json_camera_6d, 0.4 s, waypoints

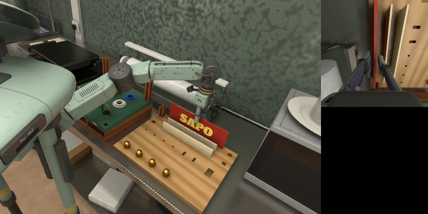R 174 52 961, -11 80 59, -60 42 -68, 18. Base. Camera 704, 11 -80 -59
{"arm": {"position": [0.174, 0.052, 0.961], "rotation": [0.790, 0.430, -0.437, -0.604, 0.419, -0.678], "gripper": 0.018}, "base": [0.000, 0.000, 0.000]}

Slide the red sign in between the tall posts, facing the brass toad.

{"arm": {"position": [0.167, 0.106, 1.001], "rotation": [0.790, 0.425, -0.441, -0.605, 0.424, -0.674], "gripper": 0.014}, "base": [0.000, 0.000, 0.000]}
